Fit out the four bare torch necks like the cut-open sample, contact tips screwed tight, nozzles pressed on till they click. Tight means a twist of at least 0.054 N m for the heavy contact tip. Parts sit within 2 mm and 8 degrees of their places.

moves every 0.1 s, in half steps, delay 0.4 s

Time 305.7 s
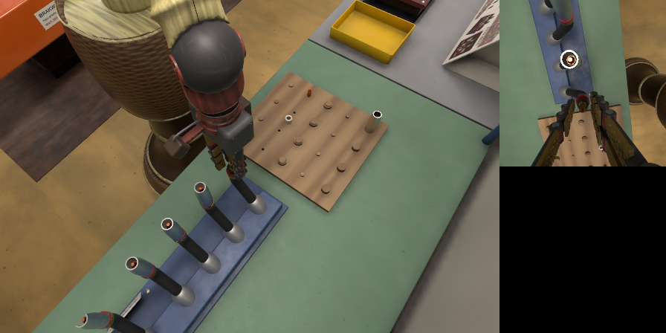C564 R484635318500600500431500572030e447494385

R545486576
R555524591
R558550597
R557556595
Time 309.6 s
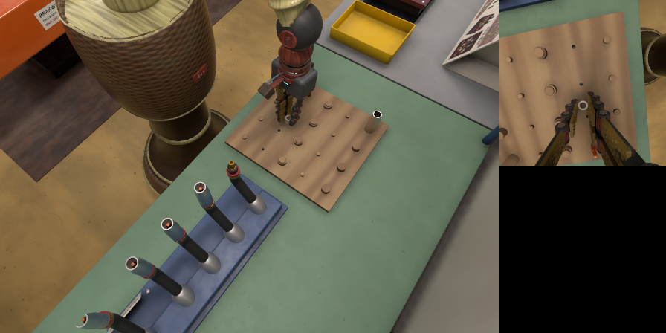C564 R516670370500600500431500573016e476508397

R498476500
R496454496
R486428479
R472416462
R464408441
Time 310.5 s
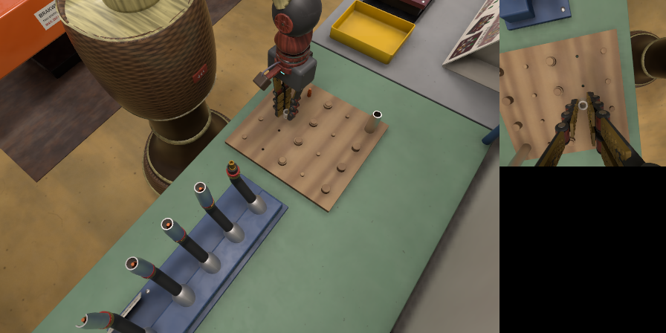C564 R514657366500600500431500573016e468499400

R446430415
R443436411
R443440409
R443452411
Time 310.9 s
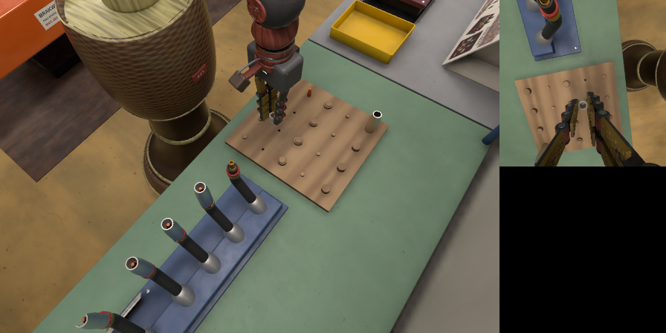C564 R503638348500600500431500573016e453490399

R448466417
R460492442
R477510466
R491512487498498500500
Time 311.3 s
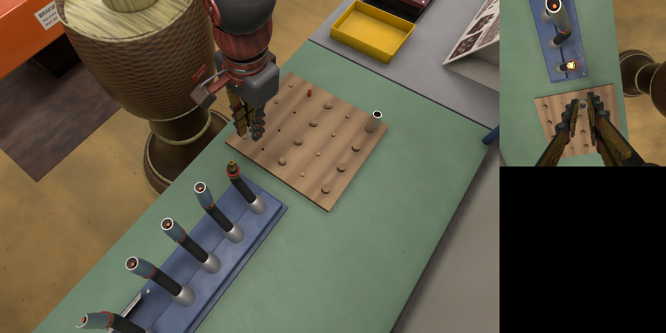C564 R493626332500600501431500573016e447488396

hold
hold
hold
hold
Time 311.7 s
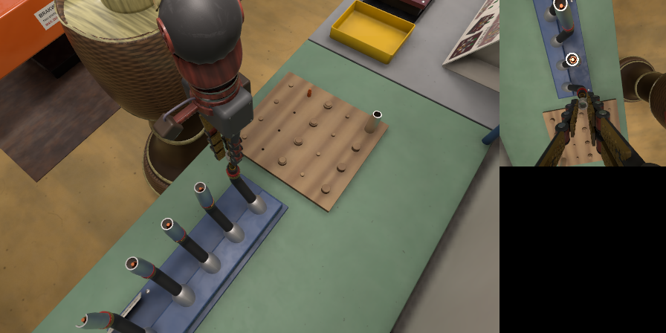C564 R484624318500600501431499572016e445490390

hold
hold
R500496504
hold
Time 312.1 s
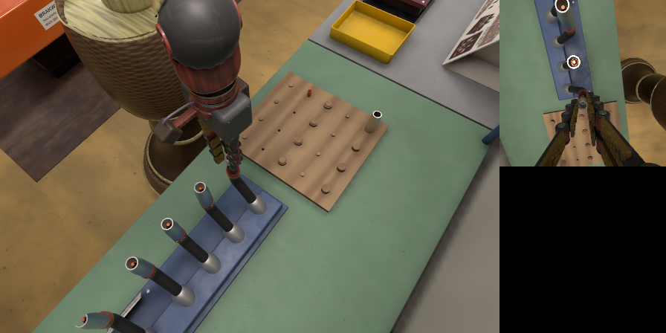C564 R484624318500600500431500572016e444489390

hold
hold
R500498504
R500502504
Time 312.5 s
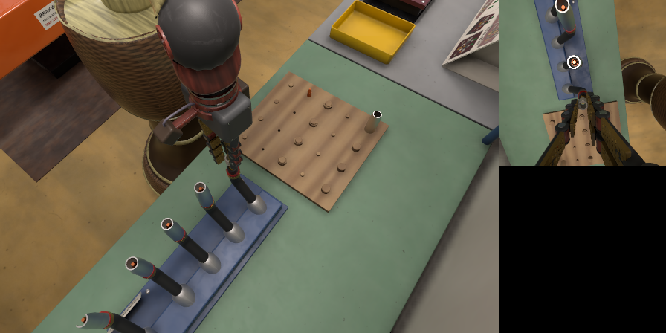C564 R484625318500600500431500572016e445489390

R498506504
R498506504
R498506504
R500508502
R500510504
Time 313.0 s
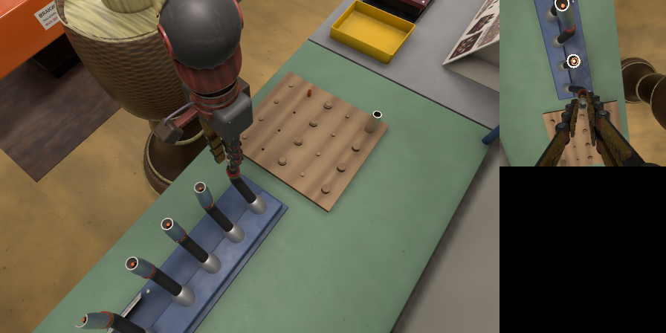C564 R485625318500600500431500572016e445490390

R500508504
R498508504
R498508504
R498508504
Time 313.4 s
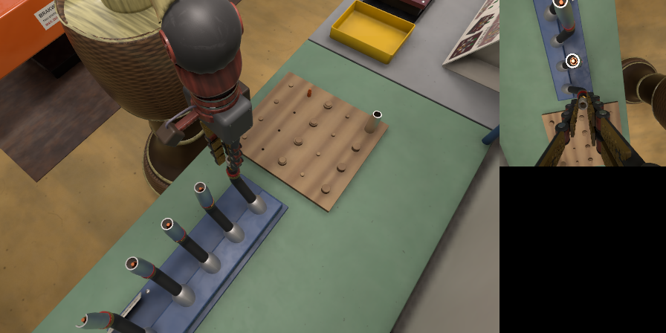C564 R484627318500600500431500572016e445490389

R498508504
R498506504
hold
R500496504
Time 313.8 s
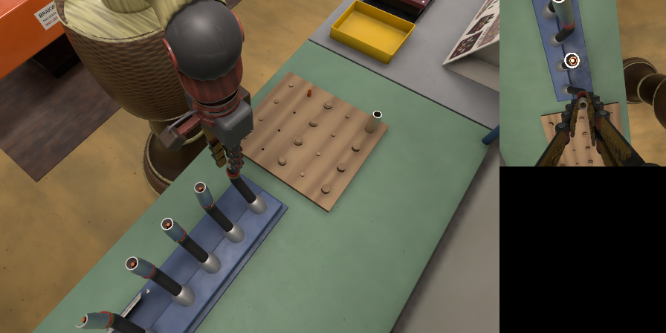C564 R484629318500600500431500572016e446491388

hold
hold
hold
hold
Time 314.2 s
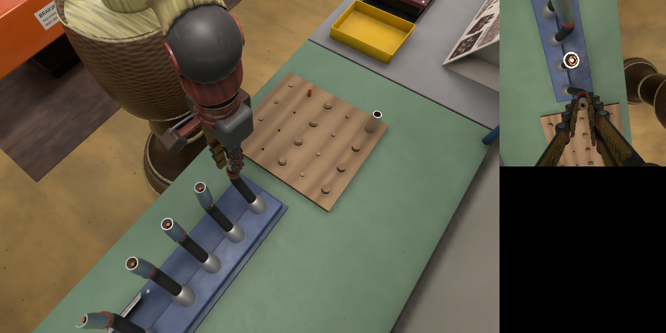C564 R484631318500600500431500572016e446492387

hold
R498496504500500500514
R498496504500500500511
hold
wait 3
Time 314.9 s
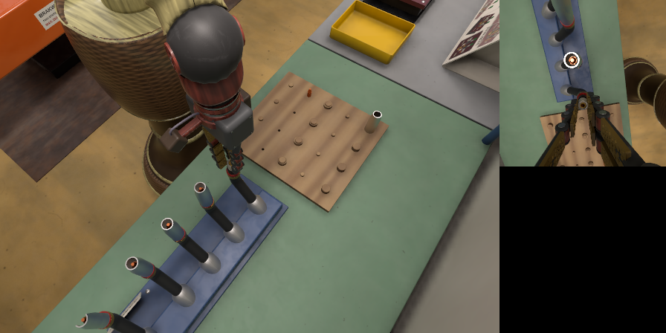C564 R485631318500600500431500572016e446492387

hold
hold
hold
hold
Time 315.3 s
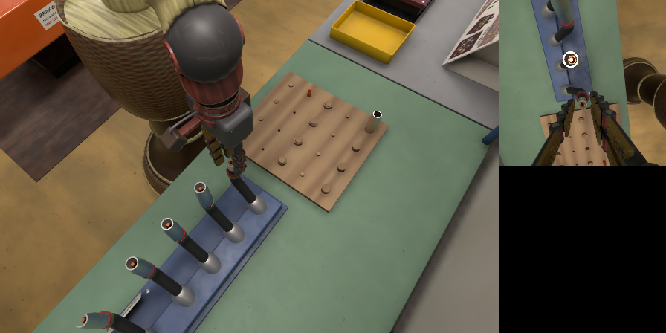C564 R484630319500600500431500572027e446492388

hold
R500476504500500500494
R507460513500498500500
R528466545500496500500
R550490582500494500500
R564510602500494500500
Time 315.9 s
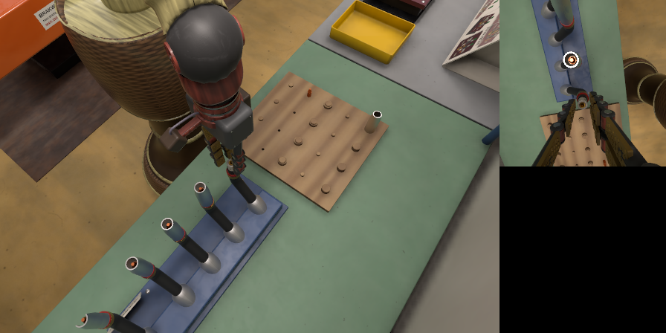C564 R484630318500600500431500572027e446492387

R566522606500494500500
R566530606502494500500
R564534602502494500500
R564538602502494498500
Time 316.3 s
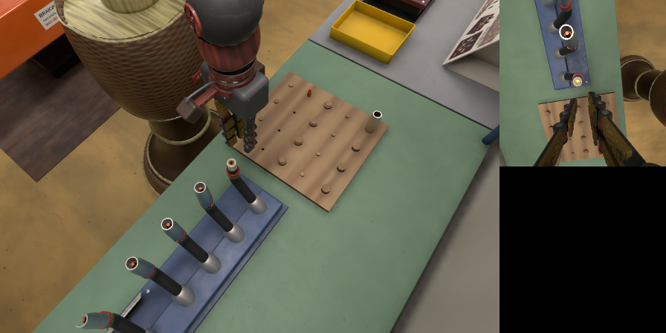C564 R492626330500600500428500570021e446488394

R562540603502494498500
R562544601502494498500
R562548599
R562554597502496498500
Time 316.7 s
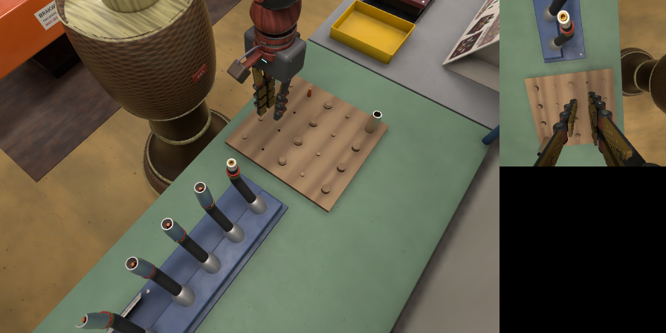C564 R506633352499600500426499567021e453488402

R559558593502494498500
R552564585
R545566572502496498500
R527558548
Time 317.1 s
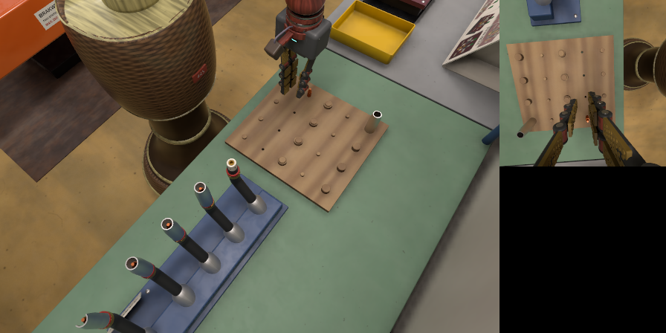C564 R520643373499600499423500564021e463492408

R512544523
R503522506
R498506500
hold
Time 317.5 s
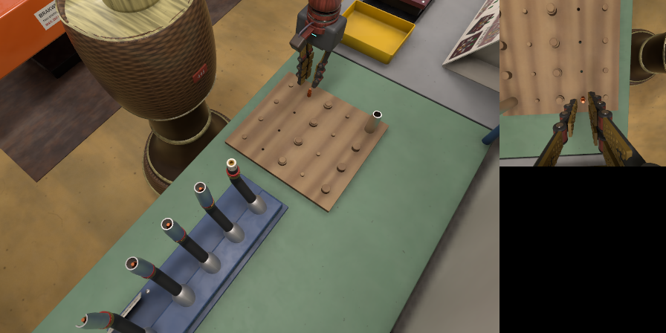C564 R531657390498600499421499562021e476499412

hold
hold
hold
R498498498
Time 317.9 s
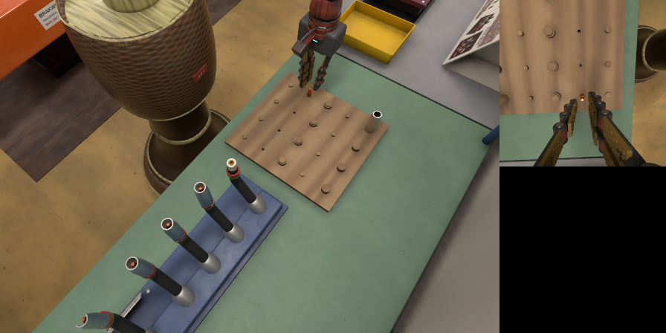C564 R532661392499600500421499562021e480503412

R496498496
hold
hold
R498496500
hold
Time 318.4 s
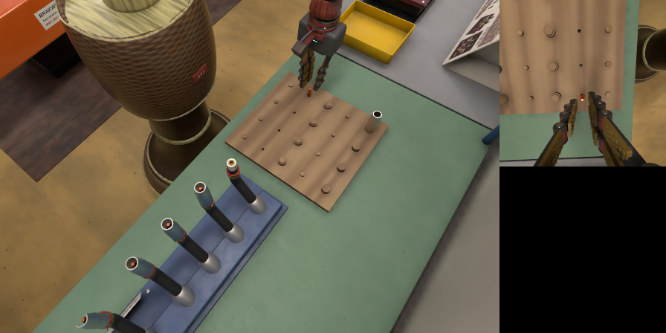C564 R532662391499600500421499562021e480503412

R498508500
R498528498
R498540498
R498538500
R498524500
R496508500
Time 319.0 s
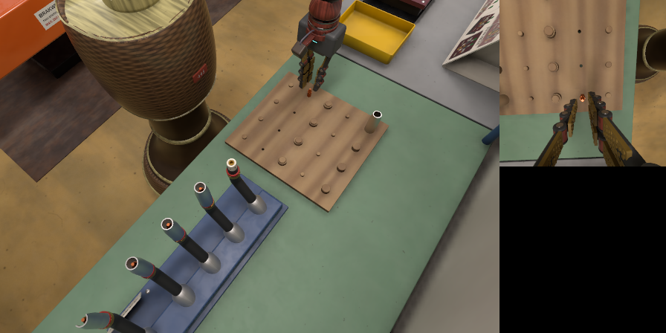C564 R532662391500600500421500562021e481504411

hold
hold
R498498500500500498479
hold
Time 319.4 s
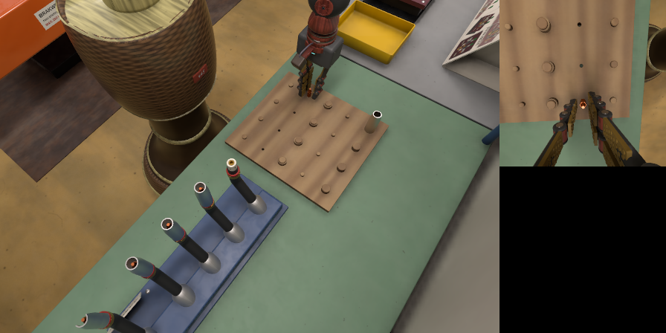C564 R532671391499600500421499562021e485509410

R498496500500500500500
hold
R498496498
hold
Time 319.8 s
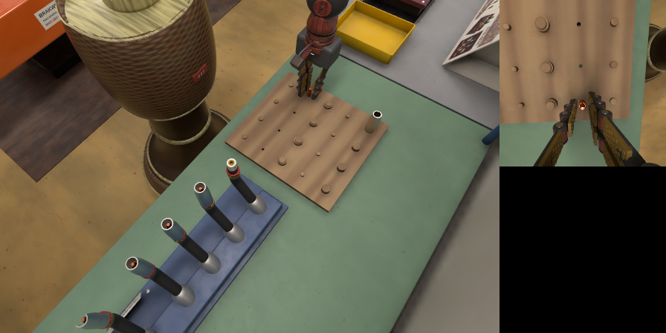C564 R532671391500600500421500562021e485509410

hold
hold
hold
hold
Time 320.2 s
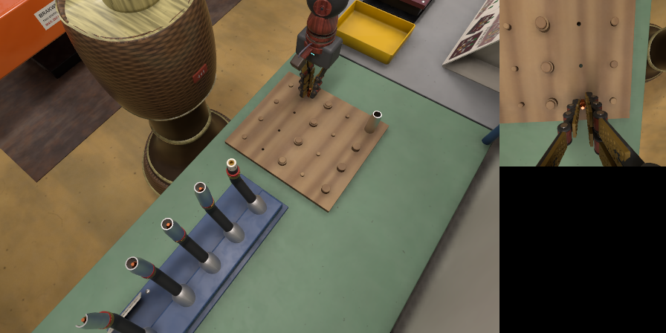C564 R532671391500600500421500562010e485509410

hold
hold
hold
hold
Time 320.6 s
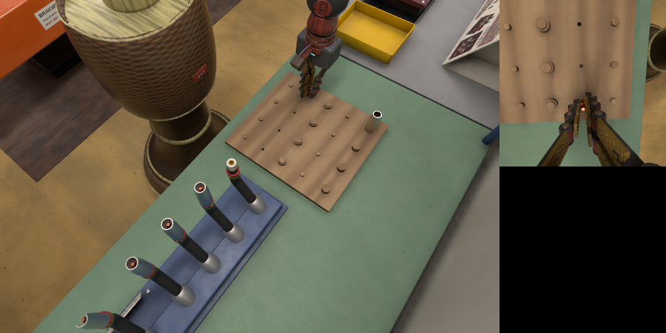C564 R532671391500600500421500562007e485509410

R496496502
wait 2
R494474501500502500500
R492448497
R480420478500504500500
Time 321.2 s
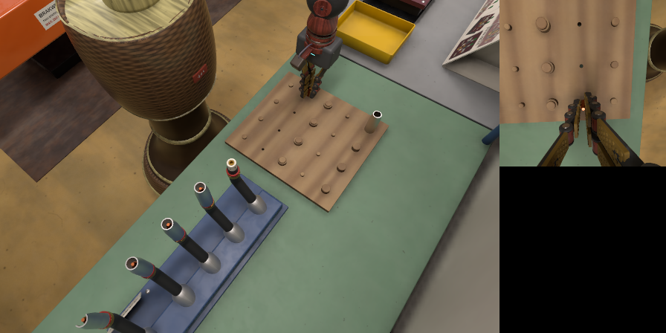C564 R532671391500600500421500562007e485509410

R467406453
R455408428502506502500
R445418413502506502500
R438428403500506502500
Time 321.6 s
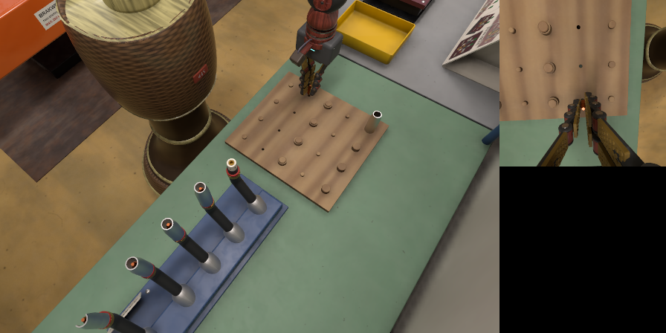C564 R531666391500600499422501562008e482506411

R436432402498506502500
R434436400498506502500
R432442400498506502500
R432446396498506502500
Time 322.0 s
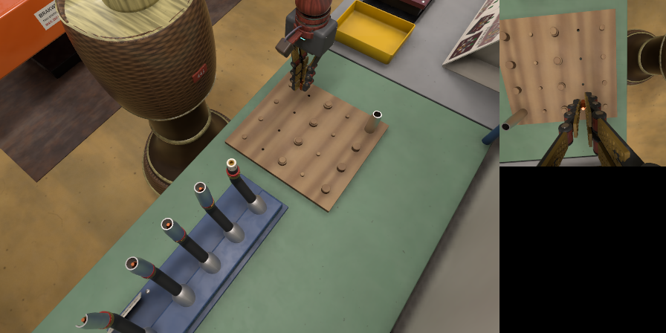C564 R523648378501600501424500565008e467495408

R430450394498506502500
R429452392498504502500
R430456394498504502500
R432464396498504502500
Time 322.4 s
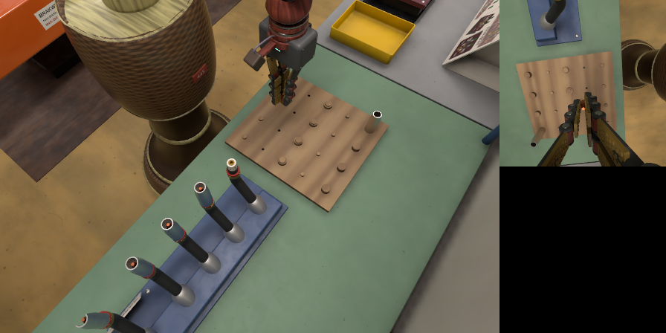C564 R509635357501600501427500568007e455489404

R437472404498504502500
R451488426
R467502453
R484506479
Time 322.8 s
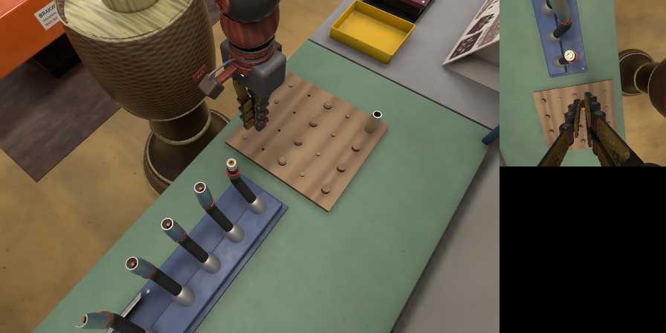C564 R495625335501600501430500571007e447487398

R495500494
hold
hold
hold
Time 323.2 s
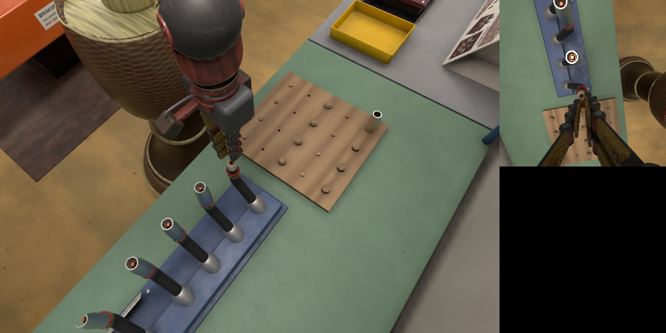C564 R485623319500600501431500572006e444489391

hold
R500498502
R500498504
hold
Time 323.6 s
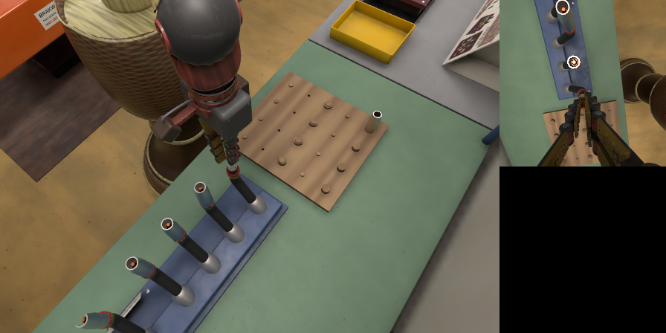C564 R484623318500600500431500572006e444489390

R500496504
hold
hold
R500498502
R500502502
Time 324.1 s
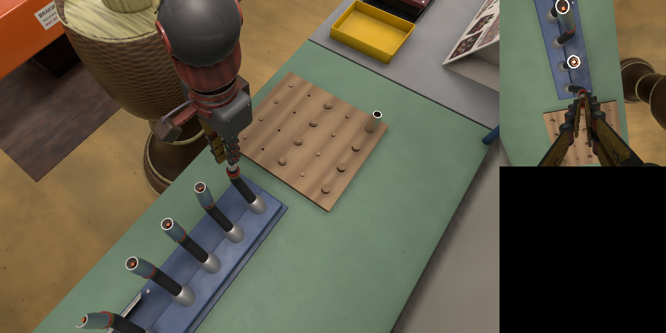C564 R484623318500600500431500572006e444489390

R498504502
R498506504
R498506504
R500508502
R498506504
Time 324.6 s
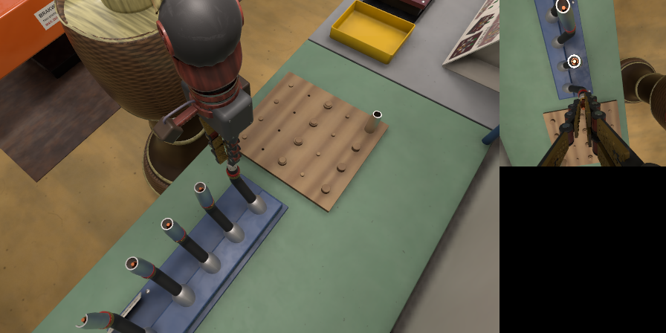C564 R485624318500600500431500572006e445489390

R498496502
hold
hold
hold
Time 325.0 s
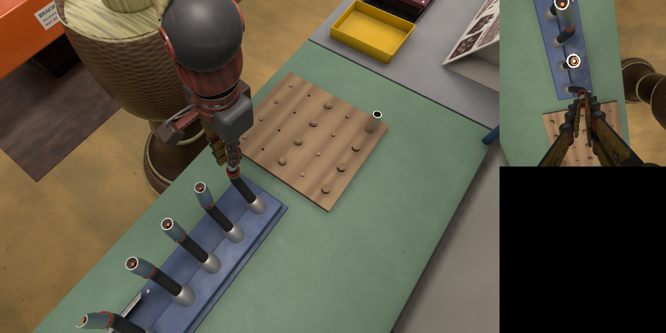C564 R485626318500600500431500572006e445490389

hold
hold
R498496502500546500500
R498498502500590500500
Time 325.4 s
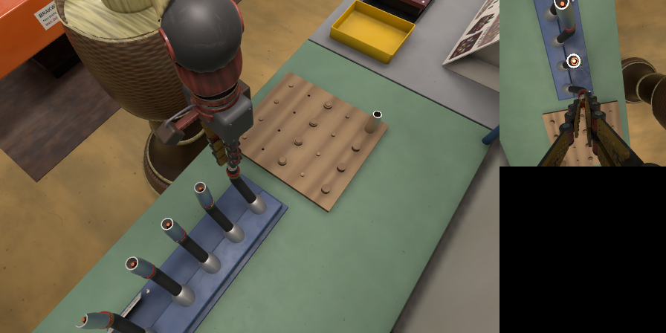C564 R485626318500600500431500572006e445490389

R498498502500610500500
R498498504500610500500
R498498504500610500500
R498498504500612500500
R498498504500612500500
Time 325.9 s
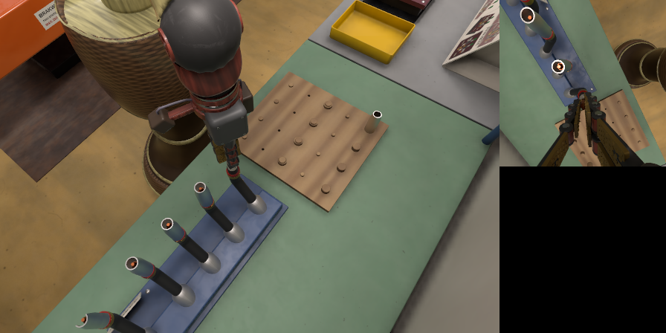C564 R485626318500600500466500594006e445490389

R498498504500610500500
R501498506500610500500
R501498506500612500500
R501498506500612500500
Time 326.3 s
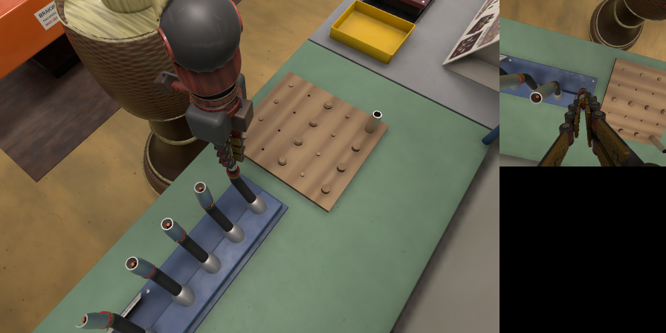C564 R484626318500600500546500589006e445490389

R501498506500612500500
R501498506500610500500
R503498506500610500500
R502498504500612500500
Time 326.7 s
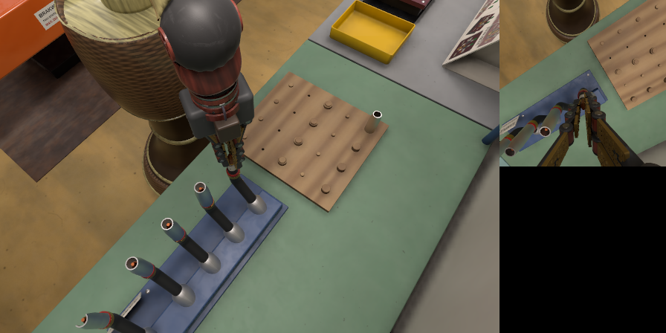C564 R484626318500600500596500528006e445490390

R502498504500612500500
R502498504500610500500
R502498504500610500500
R502498504498612500500
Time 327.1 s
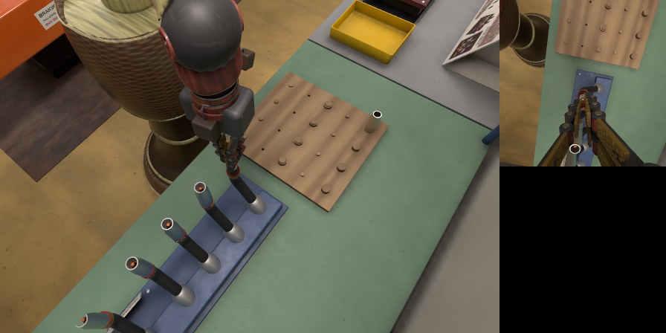C564 R484626318500600500586500449006e445490390

R502496502498612500500
R502496502500610500500
R502496502500606500500
R502496502498586500500
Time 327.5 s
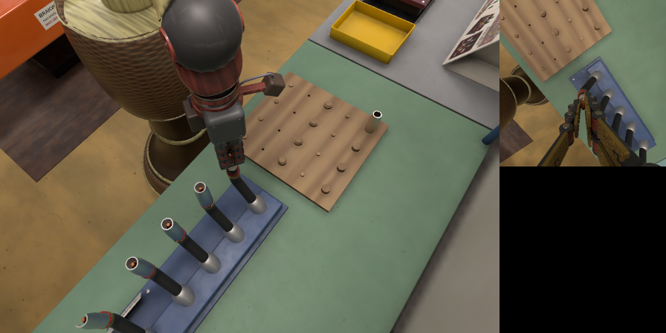C564 R484626319500600500522500403006e445490389

R502496502498560500500
R502494502500530500500
R502492502
hold
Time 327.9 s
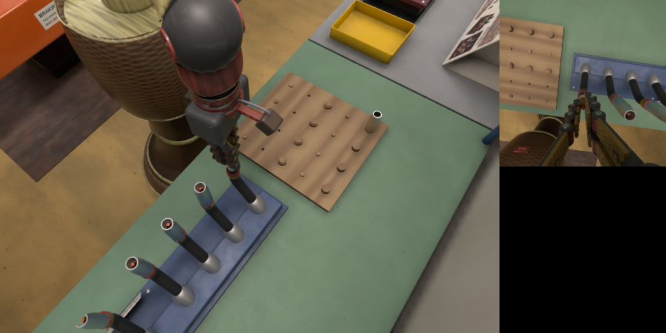C564 R485626318500600500447500415006e445490389

hold
R502494502
R502496502498500500514
R502496502498500500511
hold
